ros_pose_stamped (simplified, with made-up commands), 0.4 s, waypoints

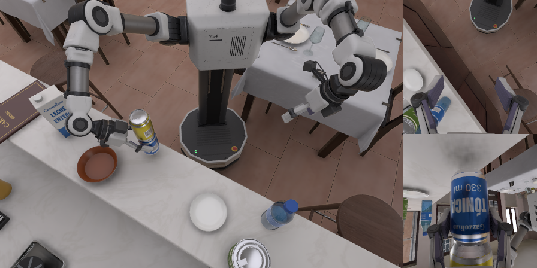R 572 -328 106, -2 82 -57, -100 -2 0, 60. L 592 137 233, -17 -24 -96, -32 93 -17, 87. Camera 964 -186 818, -49 5 -87, 8 100 1
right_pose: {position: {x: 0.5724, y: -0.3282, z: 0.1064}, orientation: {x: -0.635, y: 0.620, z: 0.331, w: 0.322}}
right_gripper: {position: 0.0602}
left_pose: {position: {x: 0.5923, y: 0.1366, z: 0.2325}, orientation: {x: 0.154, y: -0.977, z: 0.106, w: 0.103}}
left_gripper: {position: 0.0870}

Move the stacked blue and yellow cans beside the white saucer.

right_pose: {position: {x: 0.6292, y: -0.2554, z: 0.1053}, orientation: {x: -0.613, y: 0.641, z: 0.316, w: 0.336}}
right_gripper: {position: 0.0507}
left_pose: {position: {x: 0.6230, y: 0.0347, z: 0.1619}, orientation: {x: 0.300, y: -0.901, z: 0.220, w: 0.223}}
